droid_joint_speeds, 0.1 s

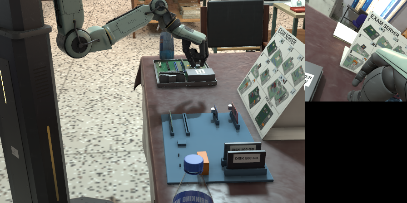R joints 13 -4 113 -30 -75 45, 518 -192 899, 10 -9 -99, 52 -84 13, 4, tips 19 40 149, 21 73 151, 8 53 89, -14 48 79. Torso joints 730. Base. Camera -669 -1157 1398, 64 66 -40, 71 -70 -2

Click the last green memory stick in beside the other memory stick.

[0.57, -0.34, 0.25, 0.32, 0.32, -0.47, 0.97, 0.000, 0.000, 0.000, 0.000, 0.000, 0.000, 0.000, 0.000, 0.000, 0.000, 0.000, 0.000, 0.000, 0.000, 0.000, 0.00]
